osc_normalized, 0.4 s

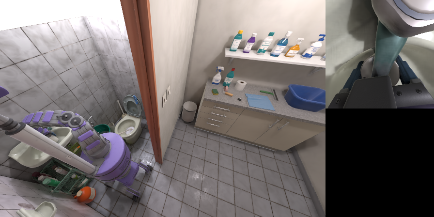R 703 59 799, 19 -8 -98, -35 -94 1, 74. Base. Camera -596 153 1785, 26 -64 -73, -94 -35 -3

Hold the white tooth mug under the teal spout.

[0.000, 0.000, 0.000, 0.000, 0.000, 0.000, -0.52, 0.000, 0.000, 0.000]
